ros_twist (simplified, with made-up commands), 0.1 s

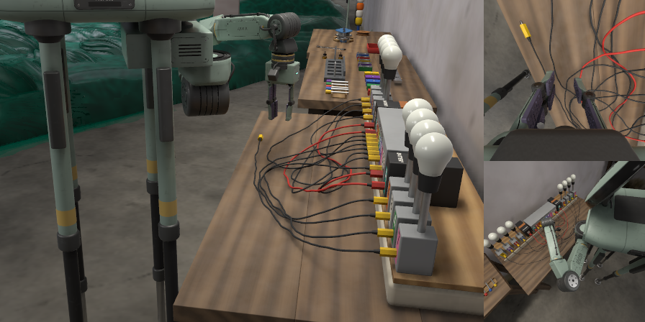R 460 66 127, 2 1 -100, 77 -63 1, 34. Base. Camera -55 -1389 588, 25 90 -37, 97 -26 2

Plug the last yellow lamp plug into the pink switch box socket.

twist: {linear: {x: -0.056, y: 0.198, z: -0.064}, angular: {x: -0.02, y: 0.04, z: 0.41}}
gripper: {position: 0.034}
cmd_vel: {linear: {x: 0.000, y: 0.000}, angular: {z: 0.00}}
